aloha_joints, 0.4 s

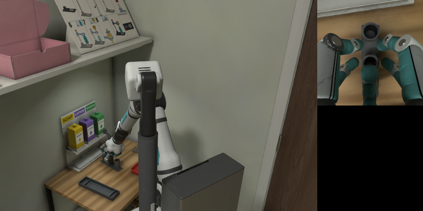R joints 6 25 113 33 19 93, 655 -13 842, 45 13 -88, -52 -77 -38, 37, tips 0 -31 146, 29 -10 146, 17 23 147, 12 -17 93, -27 -9 147. Torso joints 568. Camera -601 530 1802, 74 -51 -43, -56 -83 2
[0.096, 0.432, 1.976, 0.576, 0.325, 1.615, 0.24, 0.000, -0.031, 0.146, 0.029, -0.010, 0.146, 0.017, 0.023, 0.147, 0.012, -0.017, 0.093, -0.027, -0.009, 0.147, 0.568]

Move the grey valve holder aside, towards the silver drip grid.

[0.096, 0.431, 1.977, 0.577, 0.325, 1.614, 0.11, 0.000, -0.031, 0.146, 0.029, -0.010, 0.146, 0.007, 0.010, 0.146, 0.012, -0.017, 0.093, -0.014, -0.004, 0.146, 0.568]
